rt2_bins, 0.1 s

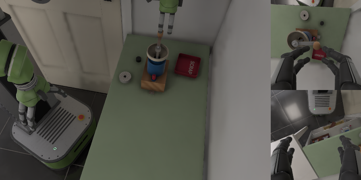R 373 -108 236, 0 0 -100, 0 100 0, 126, tips 18 -74 147, 18 74 147, -18 74 147, -18 -74 147. L 536 425 255, 3 -8 -100, -39 92 -9, 33, tips 19 24 147, 18 -24 147, -18 -25 147, -18 25 146. Base. Camera 824 -256 918, -29 45 -84, 85 53 0

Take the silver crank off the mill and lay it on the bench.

0 128 128 128 128 128 128 0 128 128 128 128 128 128 128 128 128 128 128 128 128 128 122 128 128 128 189 128 128 128 128 128 128 128 128 128 128 128 128 128 128 128
